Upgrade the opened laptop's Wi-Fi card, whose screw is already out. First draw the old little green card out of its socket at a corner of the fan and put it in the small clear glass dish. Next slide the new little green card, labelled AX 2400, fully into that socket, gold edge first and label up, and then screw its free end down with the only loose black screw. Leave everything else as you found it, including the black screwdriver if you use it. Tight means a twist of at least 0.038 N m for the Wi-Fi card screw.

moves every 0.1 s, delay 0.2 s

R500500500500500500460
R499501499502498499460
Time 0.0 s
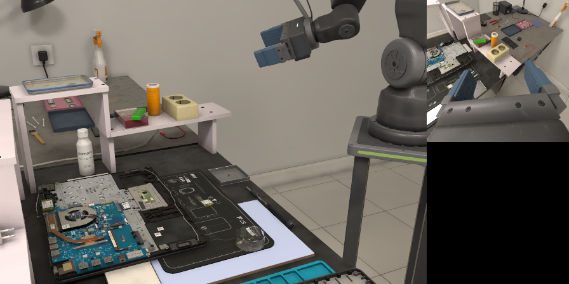C522 R526547512411534531522473594094

R498503496504495498460
R496505492508491496500
R493507489511487495460
R491509486515483493460
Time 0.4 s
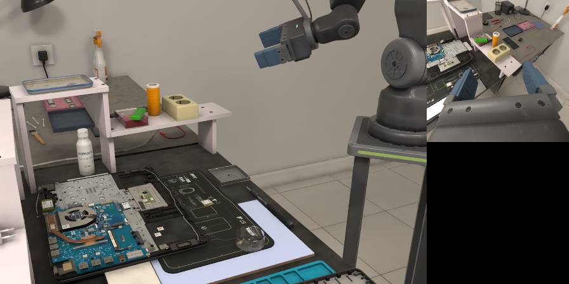C522 R526548511410535528517468593083

R490511483518480492466
R490512482520478491500
R491513483520478492500
R493513483520478493500
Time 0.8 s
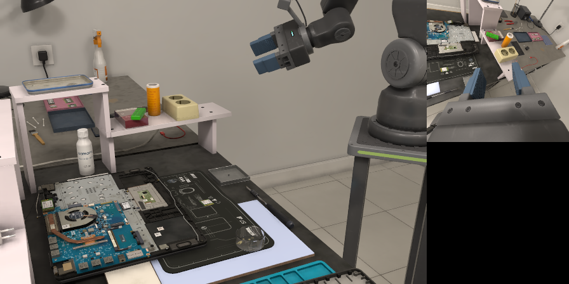C522 R522552506409539515494450587052

R494513484521478495500
R494513484521478496500
R495513485521478496500
R496512486521477496500
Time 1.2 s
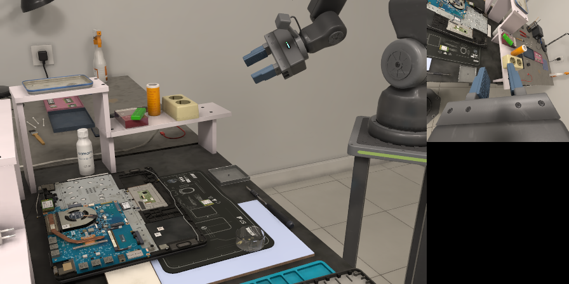C522 R519558498411546497460428557036

R496512487521477497500
R497513487521477498500
R497513487521477498500
R498513488521477498500
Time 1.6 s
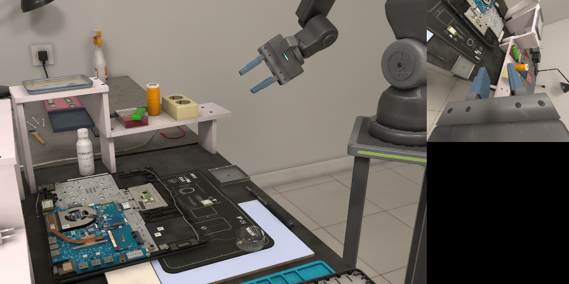C522 R517563492417554484444419517036

R498513489521477498500
R498513490520477499500
R497513491520477499500
R498513491519476499500
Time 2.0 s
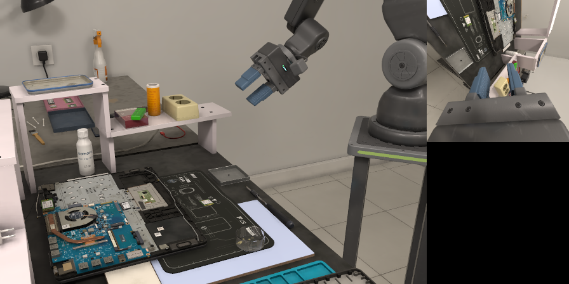C522 R516568487426562475444422473036

R498513491519476499500
R498514493519476500500
R497513493519476500500
R498513493518475499500
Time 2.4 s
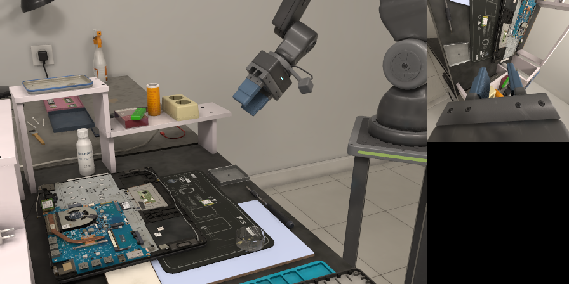C522 R515574483436570470460435435036

R497513493517474499500
R496513494517474499500
R496513494517474499500
R496513495516474500500
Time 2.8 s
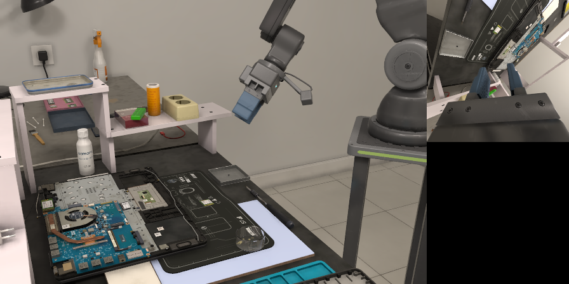C522 R514580480448579467488456411036

R496513495515474500500
R495513495514473499500
R494513494513472499500
R493513495513472499500
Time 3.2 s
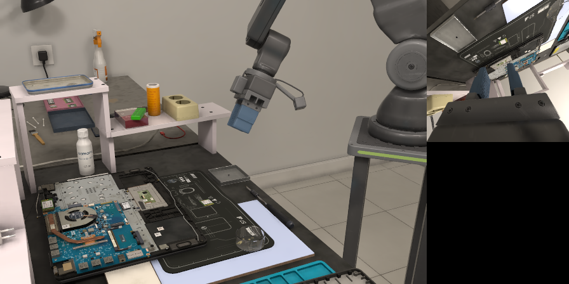C522 R512585478461587469524477406036

R493513495513472499500
R493513495512472499500
R492513494510471499500
R491513493510471499500
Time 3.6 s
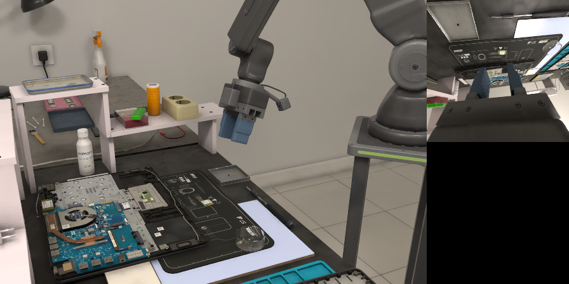C522 R509590476473592472556492418036

R491513493509471499500
R491512493509471499500
R490513493508470498500
R489513492508470499500
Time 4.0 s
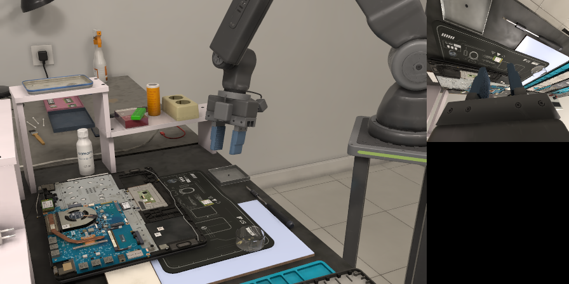C522 R505596473487597477588501452036

R489513490507470499500
R489512489506470500500
R488513489505470500500
R489512490505472499500
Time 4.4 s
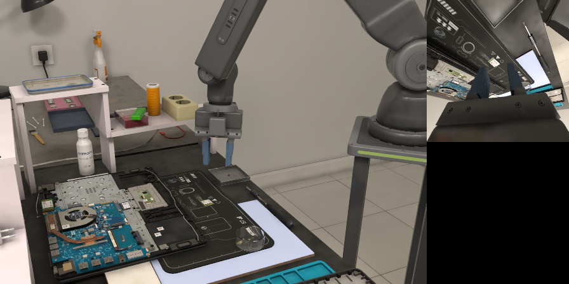C522 R501602470497599485600502495036

R490510491504476499500
R493508493503482500500
R494506496502487500500
R497503498501492500500
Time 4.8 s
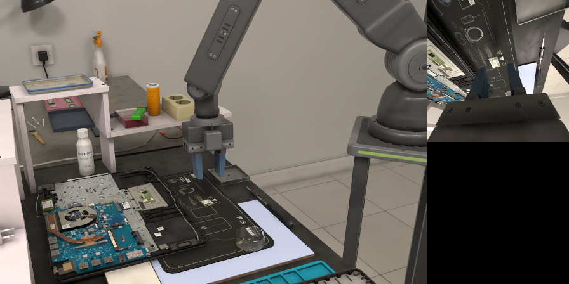C522 R496606466503600491594500533036

hold
hold
hold
hold
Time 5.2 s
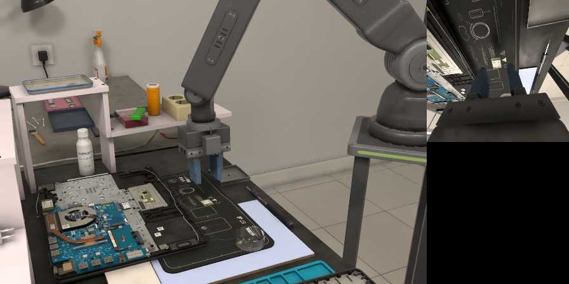C522 R495607465503600493591500542036

R499506500501501500496
R497513500
R497520500
R497522500500501501500
R498520500
R499515500
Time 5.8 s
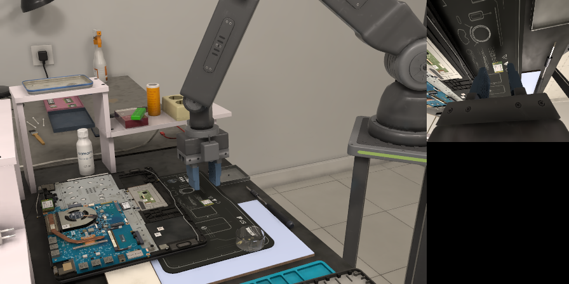C522 R495612465504600494591499541034

R500508500
R500503500
hold
hold
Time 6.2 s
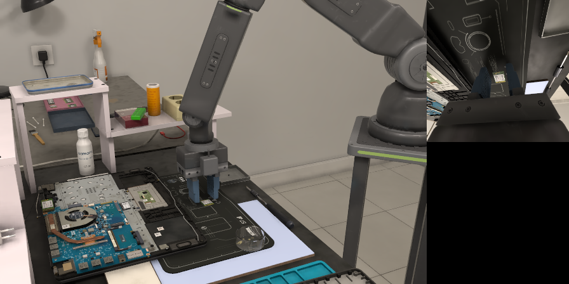C522 R494619465503600494592500540032

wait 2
R500501500
R500502500
R500503500
R500502500
R500502500
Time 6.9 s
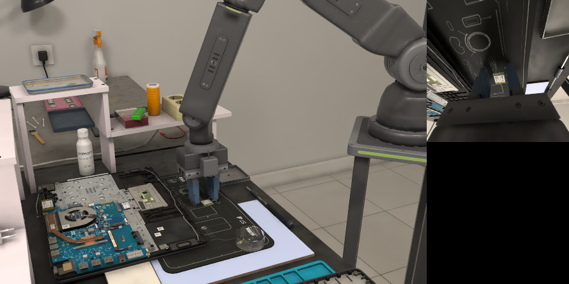C522 R494619465503600494591500540032

R500502500
R500500500
hold
hold
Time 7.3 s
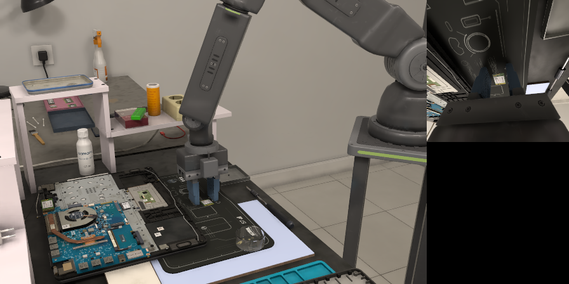C522 R494620465503600493591500540032

hold
hold
hold
R500500500500500500468
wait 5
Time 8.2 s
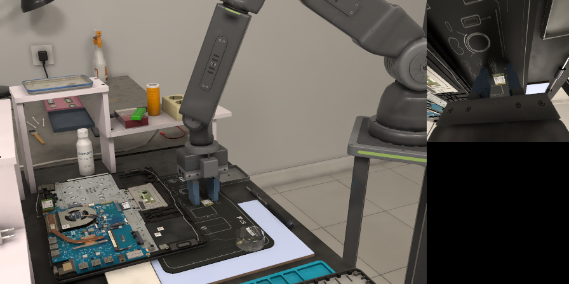C522 R494620465503600494591500540029

hold
hold
R500493501
R499485500
R497476497
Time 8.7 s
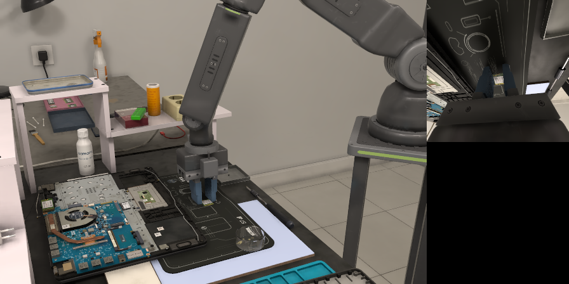C522 R494620465503600494591500540021

R494472491501500500500
R486477475503500500500
R479487459504499500500
R478495449505499501500
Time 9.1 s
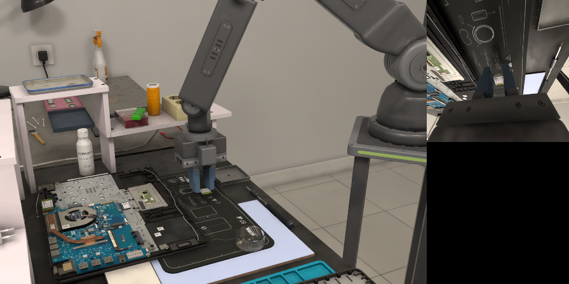C522 R493611463502600494591500540021

R481500448504500502500
R485503452503501503500
R488506459503500503500
R493509471502500502500
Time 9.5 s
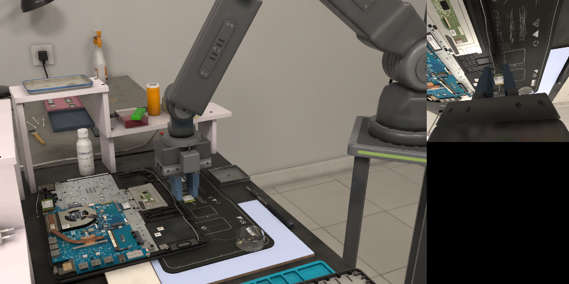C522 R484607444501600501591499541021

R496511482
R498512492500500501500
R499512497
R500508500
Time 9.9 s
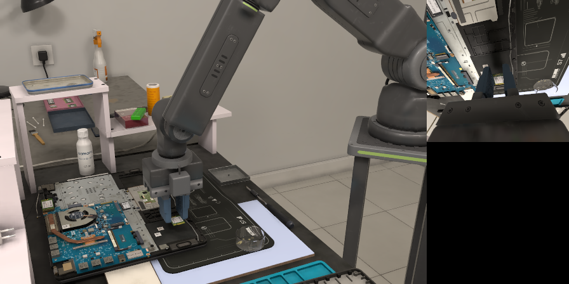C522 R481611431499600504591500541021

hold
hold
hold
R501501500
R500502500
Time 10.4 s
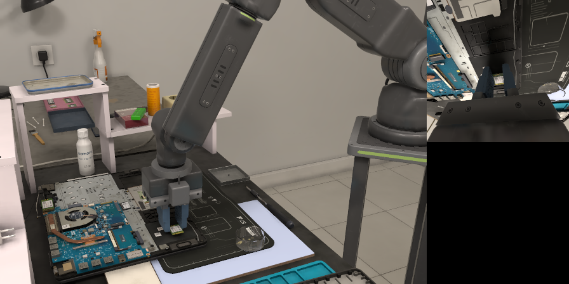C522 R481614431498600504591500541021

R500503500
R500502500
R500502500
R500502500
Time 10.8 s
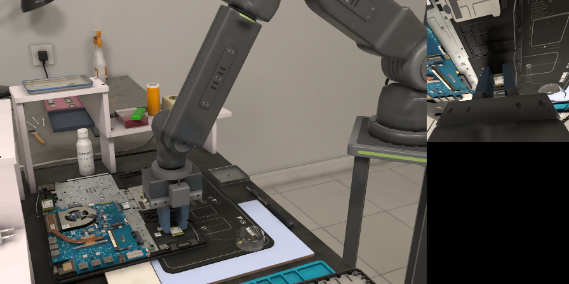C522 R481615431498600504591500541021

R500503500
hold
R500500500
hold
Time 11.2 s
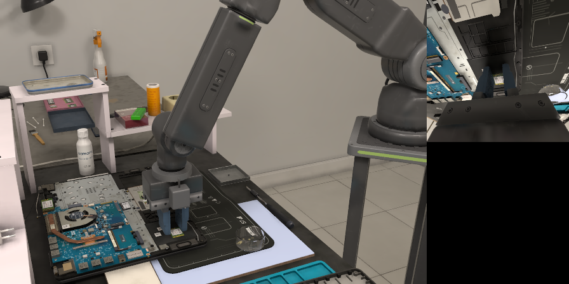C522 R481616431498600504591500541021

hold
hold
hold
hold
R500500500500500500510
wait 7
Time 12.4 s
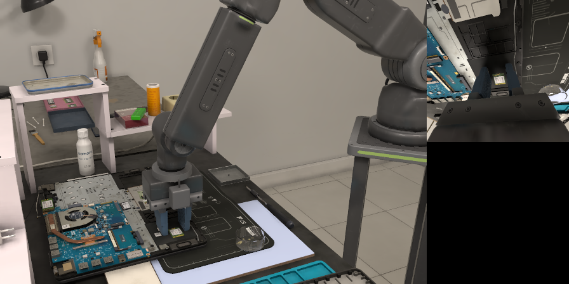C522 R481616431498600504591500541031

R500492500
R498483499500500500469
R487476496498500504500
R473474492495500509500
R454478489491500515500
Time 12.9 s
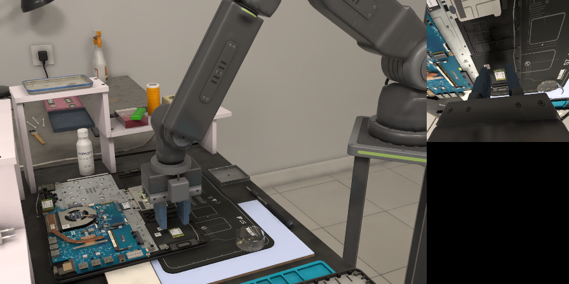C522 R480611430497600504591501541031

R440485488489500520500
R433492490489500522500
R431496492489499521500
R432502496491499518500
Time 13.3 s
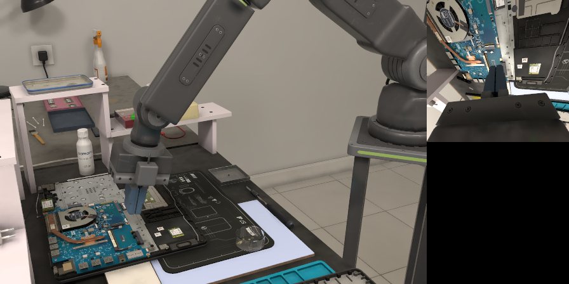C522 R460603426474596491588527539000

R435507499492500515500
R443511501494500511500
R452512503496500508500
R466511504497500506500
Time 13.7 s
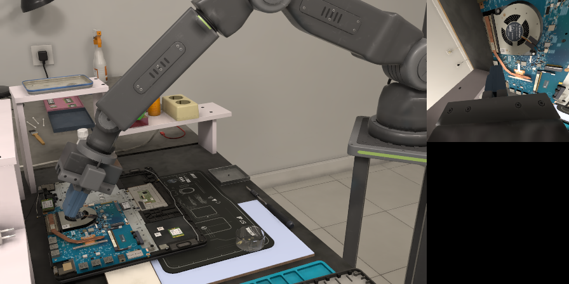C522 R432604424453586479578552535000

R478509504498500504500
R490506502
hold
hold
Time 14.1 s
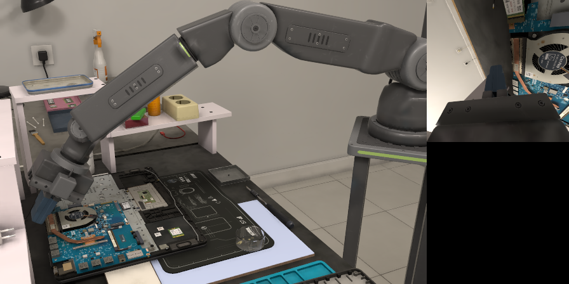C522 R420608426447581476575558533000

R500500500
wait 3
R497507498
R494513496500500501500
R495516496
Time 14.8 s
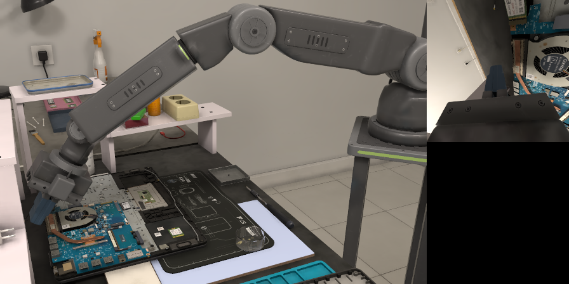C522 R419608426447581476574558533000

R498513499
R502510502
R506505504
R509502505
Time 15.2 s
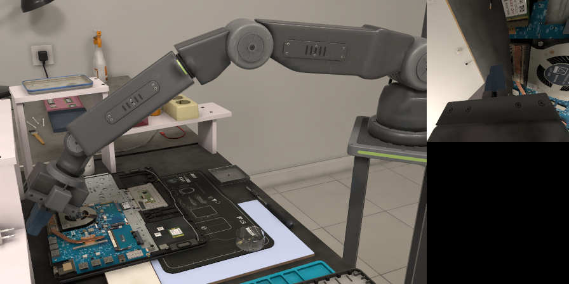C522 R417614425446581476574559533000

R510500505
R510501505
R512501506501501498500
R515502509502501495500
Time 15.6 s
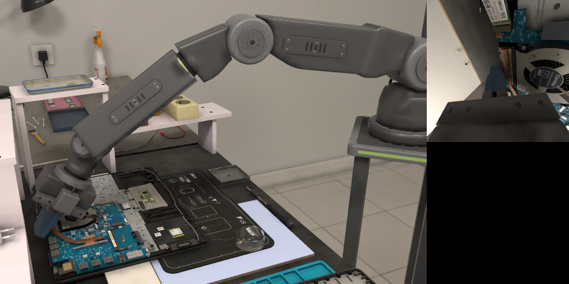C522 R420615426446581476574559533000

R517503510503500492500
R518504511504500490500
R519504512504500489500
R519505512504500489500
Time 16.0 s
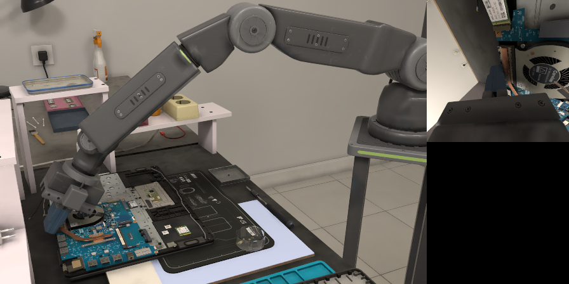C522 R424615428448582478575557533000

R519505512504500490500
R518505511504500490500
R518504510504501490500
R518504510504501491500
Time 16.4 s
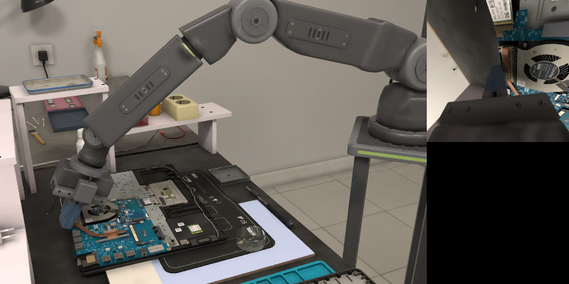C522 R431615433460590483582544536000

R516504509504500492500
R511504506503499494500
hold
hold
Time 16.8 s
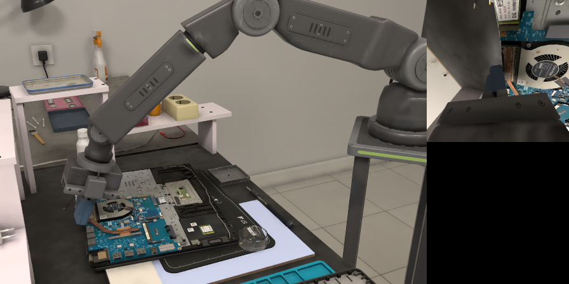C522 R437615436470595487587533538000

hold
hold
R501497500
R499489500501500498540
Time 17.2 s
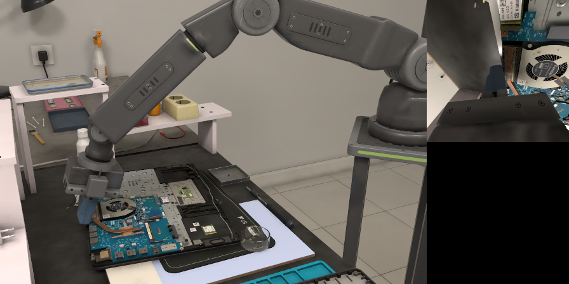C522 R437615437471595488587531538000

R498478506503501497500
R498473515507502495500
R497481532514505492500
R496492545521507491500
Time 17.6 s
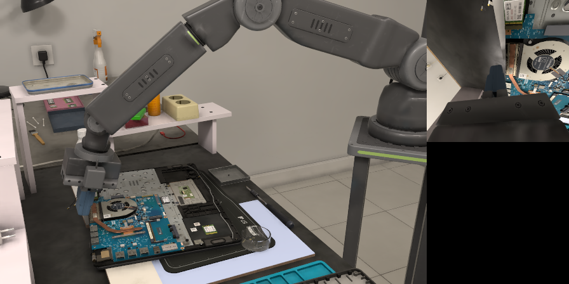C522 R437609438475596491588527538000

R496497547522508492500
R496496540520508494500
R497496529515507497500
R498497518510505499500
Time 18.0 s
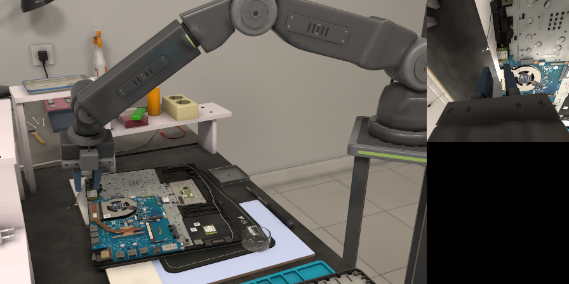C522 R435605455486597520594506534028

R499499509
R499500503
hold
hold
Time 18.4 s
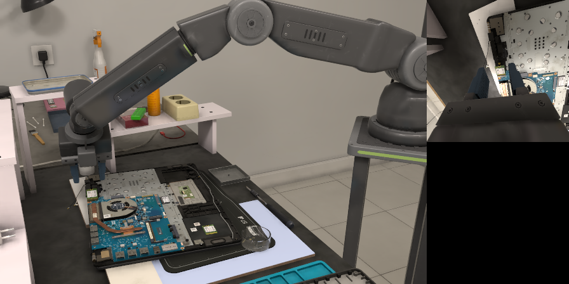C522 R435604462490594532596501529040

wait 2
R500507503501500500494
R500513506501499499500
R500516507
R499513505
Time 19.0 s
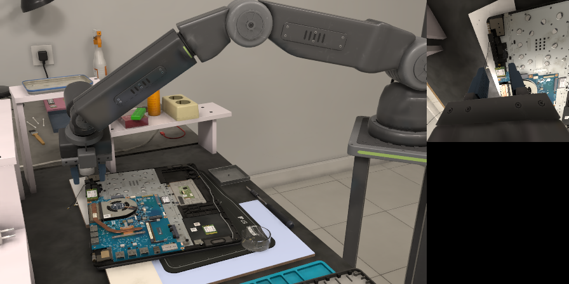C522 R435606463490594533596500529040

R499512504
R499509504
R499506502
hold
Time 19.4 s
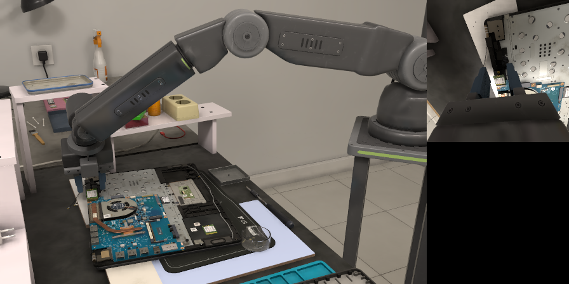C522 R434611465490594533596500530034

R500500500
hold
hold
hold
R500500500500500500466
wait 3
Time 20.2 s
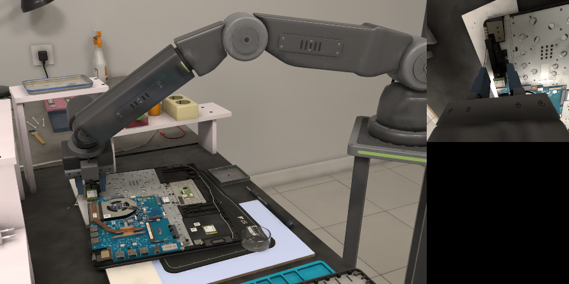C522 R434612466490594533596500530034

hold
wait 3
R500499501
R499499503
R499498504
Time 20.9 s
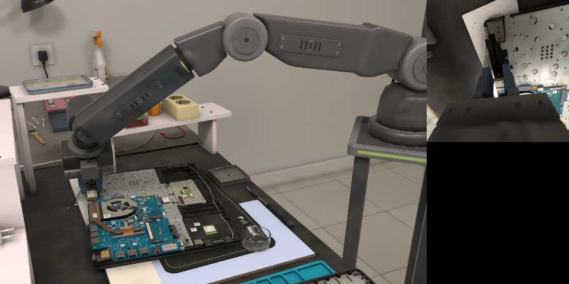C522 R434612466490594533596500530021

R499497504
R499494502
R500491501
R500488499
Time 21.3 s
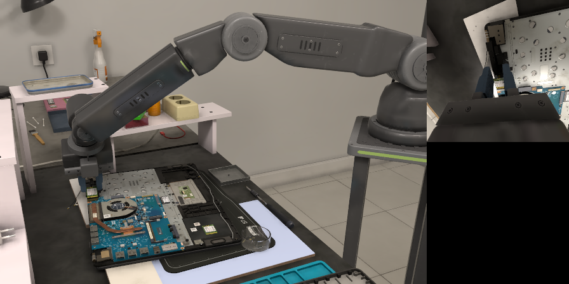C522 R434612467490594533596500529021

R500488498
R500492499
hold
hold
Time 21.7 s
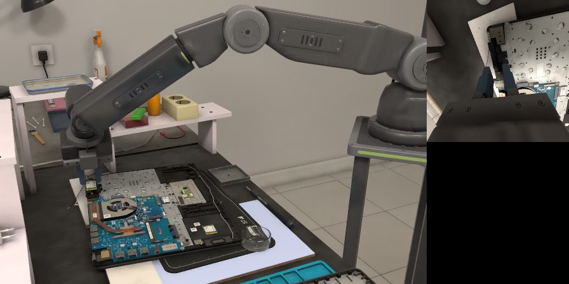C522 R434607467490594533596500529021

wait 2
R502495496500501501500
R506491491500502502500
R514493480500505505500
R523498470500509507500
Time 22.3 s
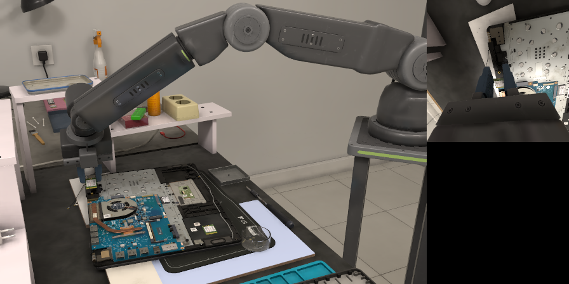C522 R434606466490594533596500529021

R532500461499512511500
R538500457498514513500
R544500457497515513500
R548500460497516511500
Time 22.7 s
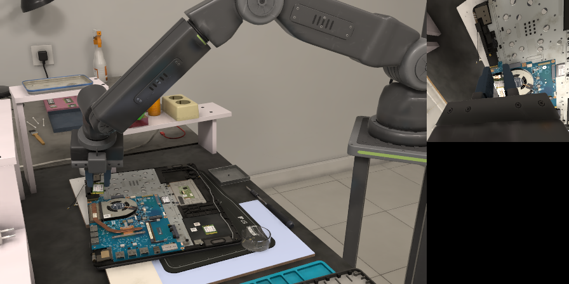C522 R443604455484593534598510518021

R552499464497517507500
R554499467498517503500
R558499472501517497500
R561498476505518491500
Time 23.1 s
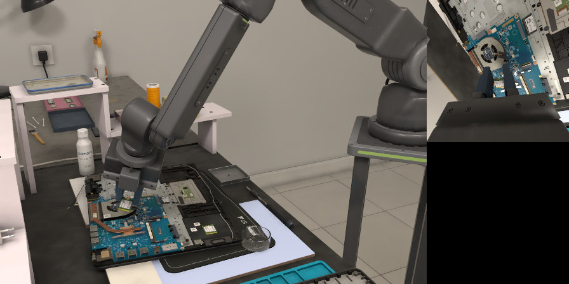C522 R459604440476591535597526499021

R562497481509518485500
R561496486512517481500
R558495491516515480500
R554494494519513480500
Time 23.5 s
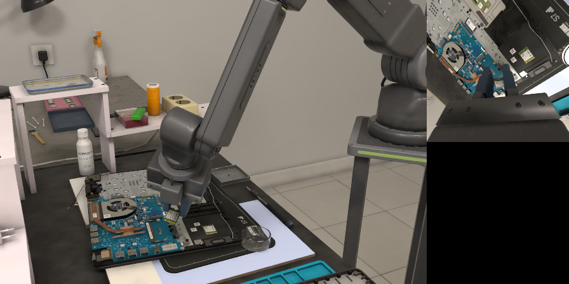C522 R487603427494590544595519474021

R550494497520511482500
R545494499520509484500
R535500501517507489500
R524508501512505492500
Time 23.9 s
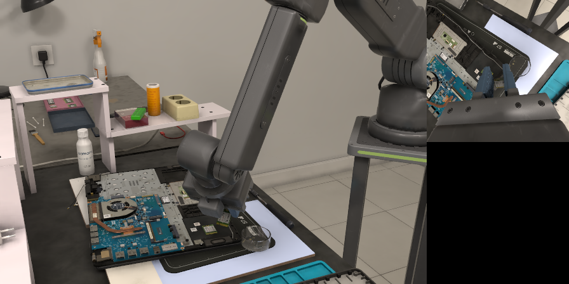C522 R509600424525573563591503460021

R513515501
R505518500502501498500
R500516500
R500513500
